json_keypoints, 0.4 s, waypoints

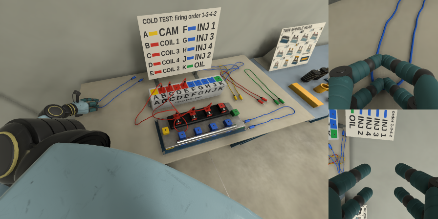R 509 -289 1238, 70 69 -21, 8 21 97, 30, tips 19 -23 131, 19 23 131, -19 23 131, -19 -23 131. L 290 564 848, 76 6 -65, 7 -100 0, 0, tips 19 3 129, 19 -6 131, -19 -4 130, -19 5 132. Base. Head 25 58. Camera 113 29 1391, 48 22 -85, 42 -91 0
{"right": {"points": [425.8, -371.3, 1263.1, 507.2, -294.3, 1213.5, 511.5, -283.6, 1262.6], "thumb": [18.6, -23.4, 130.9], "index": [18.6, 23.1, 131.2], "middle": [-18.6, 23.1, 131.2], "ring": [-18.6, -23.1, 131.2]}, "left": {"points": [198.4, 556.9, 925.5, 290.4, 553.9, 847.8, 289.0, 573.9, 847.9], "thumb": [18.5, 2.9, 129.3], "index": [18.6, -6.1, 130.9], "middle": [-18.6, -4.3, 130.0], "ring": [-18.6, 4.6, 131.6]}, "base": [0.0, 0.0, 0.000], "head": [0.430, 1.013]}

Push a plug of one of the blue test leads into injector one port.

{"right": {"points": [425.8, -371.4, 1263.1, 507.3, -294.3, 1213.6, 511.5, -283.8, 1262.4], "thumb": [18.6, -23.1, 130.2], "index": [18.6, 22.7, 131.3], "middle": [-18.6, 22.7, 131.3], "ring": [-18.6, -22.7, 131.3]}, "left": {"points": [146.4, 529.8, 925.5, 236.4, 510.7, 847.9, 238.5, 530.6, 848.0], "thumb": [18.5, -23.1, 111.3], "index": [18.6, 33.5, 96.2], "middle": [-18.6, 33.5, 97.3], "ring": [-18.6, -37.3, 94.7]}, "base": [-0.1, 0.1, 0.000]}
